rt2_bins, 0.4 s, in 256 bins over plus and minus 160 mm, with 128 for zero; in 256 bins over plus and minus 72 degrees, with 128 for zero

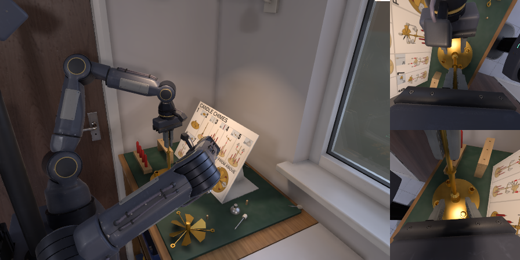R 471 174 91, -30 64 -71, 91 42 0, 50. L 454 210 196, 0 0 -100, -97 -25 0, 8. Base. Camera 133 -667 717, 40 80 -44, 90 -44 2

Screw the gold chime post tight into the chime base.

0 128 128 128 128 128 128 140 128 128 128 128 128 92 255 128 128 128
